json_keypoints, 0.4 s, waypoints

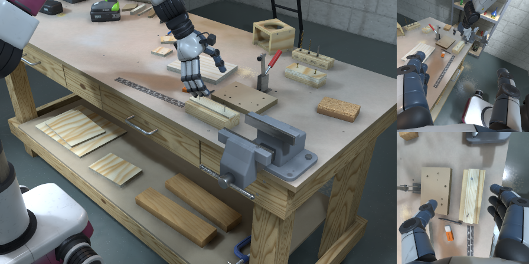R 588 -340 126, 27 -38 -88, -96 -17 -22, 97, tips 0 -58 145, 23 56 147, 0 56 147, -23 56 147. L 421 102 335, 30 -88 -38, -92 -37 13, 126, tips 0 76 145, 23 -74 147, 0 -74 147, -23 -74 147. Camera -215 -1090 688, 59 59 -56, 70 -71 -1
{"right": {"points": [556.1, -294.2, 232.2, 644.6, -330.3, 139.0, 532.3, -350.3, 113.5], "thumb": [0.0, -58.3, 145.1], "index": [23.0, 56.3, 147.0], "middle": [0.0, 56.3, 147.0], "ring": [-23.0, 56.3, 147.0]}, "left": {"points": [385.6, 207.4, 380.6, 354.4, 75.1, 345.0, 488.6, 129.4, 325.5], "thumb": [0.0, 75.7, 144.9], "index": [23.0, -74.1, 146.5], "middle": [0.0, -74.1, 146.5], "ring": [-23.0, -74.1, 146.5]}}

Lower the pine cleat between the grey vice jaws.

{"right": {"points": [585.9, -216.4, 201.8, 643.9, -283.9, 102.2, 526.5, -282.8, 102.3], "thumb": [0.0, -59.1, 145.1], "index": [23.0, 56.6, 147.0], "middle": [0.0, 56.6, 147.0], "ring": [-23.0, 56.6, 147.0]}, "left": {"points": [385.5, 207.3, 380.7, 354.2, 75.0, 345.1, 488.5, 129.2, 325.5]}}
